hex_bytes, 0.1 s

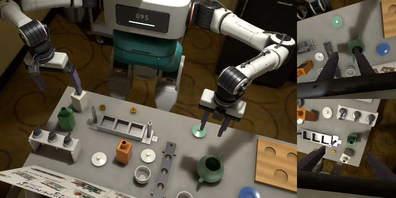R -266 868 667, 12 99 0, -97 12 20, 128. L 258 883 527, 0 100 0, 93 0 -37, 50. Base. Camera 1110, 4 81 59, 100 -5 0

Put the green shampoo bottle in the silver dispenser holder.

82680C7EF7878228010008008008008008008009B5800800800
